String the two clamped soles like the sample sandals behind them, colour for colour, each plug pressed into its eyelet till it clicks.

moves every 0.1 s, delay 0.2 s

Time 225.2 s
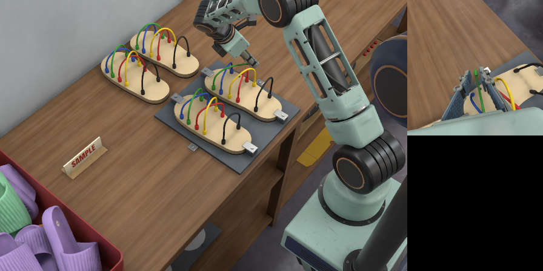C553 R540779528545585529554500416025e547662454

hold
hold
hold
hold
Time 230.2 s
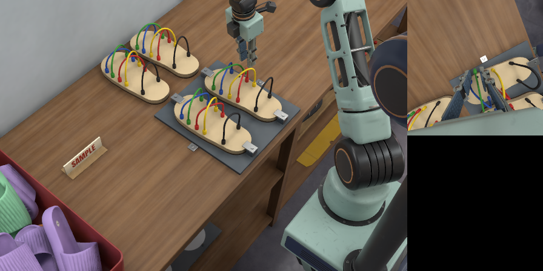C553 R538776528507600504561499421025e573659463

R499515499
R500508500
R500503500500500500475
hold
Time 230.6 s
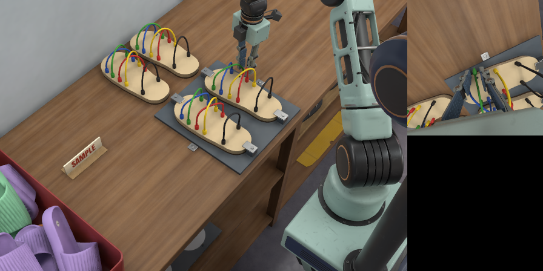C553 R537784528496600496563499422025e578665469

R500500500
hold
hold
hold
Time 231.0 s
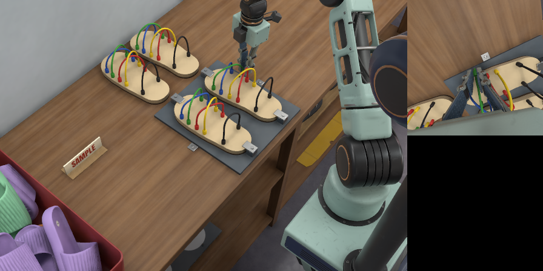C553 R537785528496600496563499422011e578665469

hold
hold
R500489500499499501500
R501479501497498504500
R502480502488492511500
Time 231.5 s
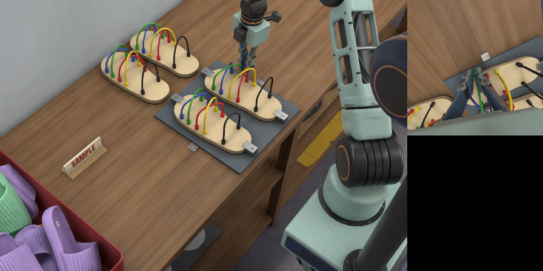C553 R537785528496600495563499422011e578665469

R500489501480486519500
R497500500480486521500
R494506496485489517500
R492507494492494510500
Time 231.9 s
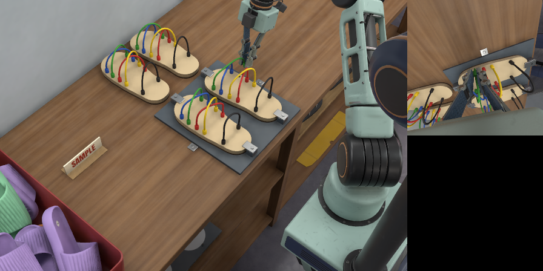C553 R538777528479595475574499432011e587671474

R493506495
R496502496
R498500498500500500500
R500500500
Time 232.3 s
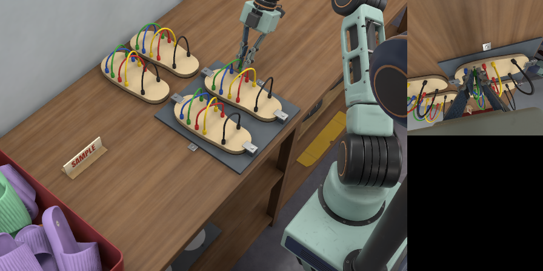C553 R535780526470588464578502438011e591683480

hold
hold
R500502500499500500500
R500505500
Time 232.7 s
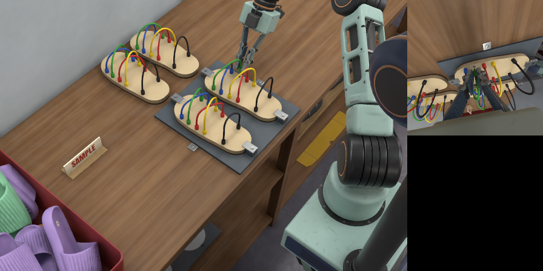C553 R535780526470588464579502438011e591683479

R500506500499500500500
R500505500
R500505500
R500505500
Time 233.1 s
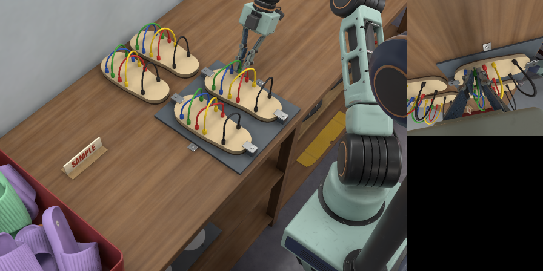C553 R535781526470588463579501438011e591684480

R500505500
R500505500
R500507500
R500510500
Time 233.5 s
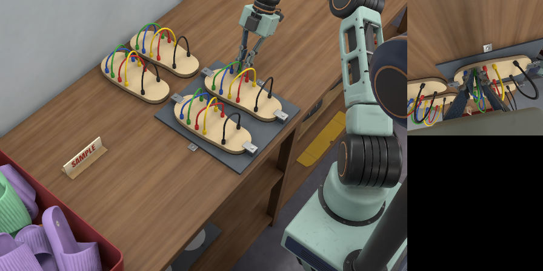C553 R535783526470588463579501438011e591686481

R500512499
R500514499
R501516499
R502516499
